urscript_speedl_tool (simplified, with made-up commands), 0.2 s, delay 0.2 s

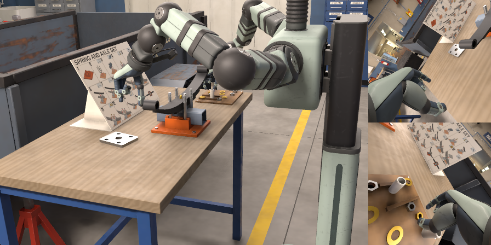R 102 548 2001, -3 100 0, -100 -3 -3, 15, tips 13 20 104, 13 59 105, 5 37 62, -8 33 55. L -157 347 1160, -1 100 0, 81 1 -59, 39, tips 12 -4 104, 12 -75 106, 5 -36 62, -8 -33 55. Base. Camera 1388, -1 34 94, 100 3 0

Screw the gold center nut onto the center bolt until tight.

right: speedl(in_tool([-0.003, -0.004, 0.041, 0.00, 0.00, -0.10]), a=5)
right: rq_move(205)
right: set_thumb([0.000, 0.000, 0.000])
right: set_index([0.000, 0.000, 0.000])
right: set_middle([0.000, 0.000, 0.000])
right: set_ring([0.000, 0.000, 0.000])
left: speedl(in_tool([0.002, -0.001, -0.001, 0.00, 0.00, 0.00]), a=5)
left: rq_move(131)
left: set_thumb([0.000, 0.000, 0.000])
left: set_index([0.000, 0.000, 0.000])
left: set_middle([0.000, 0.000, 0.000])
left: set_ring([0.000, 0.000, 0.000])
set_base([0.000, 0.000, 0.00])
